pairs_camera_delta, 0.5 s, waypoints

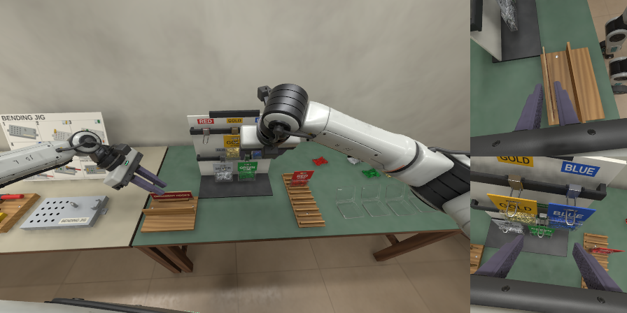R 74 -4 501, -2 27 96, 100 -3 3, 93. L -275 119 583, 52 59 62, 5 70 -71, 22. Base. Head 7 45. Camera 1358, 0 -71 -70

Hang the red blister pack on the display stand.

R: position x=+179 y=+39 z=+94 rotation rx=+1.1 ry=-0.2 rz=+0.0 | L: position x=+0 y=+0 z=+0 rotation rx=+0.0 ry=-0.1 rz=+0.0 | base forward=+0 left=+0 turn_left=+0.0
